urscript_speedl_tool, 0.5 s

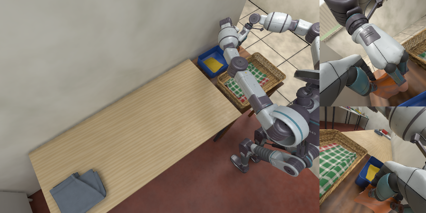R 636 1388 1245, 0 100 0, -82 0 -57, 0, tips 21 47 154, 28 67 155, 9 66 156. L 586 1382 1323, -1 100 0, -82 0 -57, 0, tips 22 -46 154, 28 -66 155, 3 -61 154. Base. Camera 1500, -3 90 43, 100 4 0

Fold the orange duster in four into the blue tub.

speedl(in_tool([0.000, 0.054, 0.036, 0.00, 0.00, 0.00]), a=5) # right
rq_move(255) # right
set_thumb([0.000, 0.000, 0.000]) # right
set_index([0.000, 0.000, 0.000]) # right
set_middle([0.000, 0.000, 0.000]) # right
speedl(in_tool([0.001, 0.055, 0.038, 0.00, 0.00, 0.00]), a=5) # left
rq_move(255) # left
set_thumb([0.000, 0.000, 0.000]) # left
set_index([0.000, 0.000, 0.000]) # left
set_middle([0.000, 0.000, 0.000]) # left
set_base([0.000, 0.000, 0.000])
